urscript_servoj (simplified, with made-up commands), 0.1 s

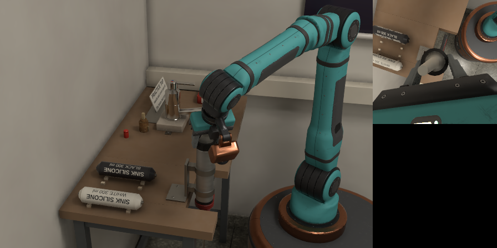R joints -75 -1 100 -23 95 -60, 288 494 197, 32 -32 -89, -70 -71 1, 57. Camera -219 1541 891, 42 -77 -48, -88 -48 0
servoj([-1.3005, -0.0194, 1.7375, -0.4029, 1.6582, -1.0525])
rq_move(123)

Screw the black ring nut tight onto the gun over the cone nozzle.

servoj([-1.2272, 0.0595, 1.6523, -0.2311, 1.8435, -0.5151])
rq_move(140)
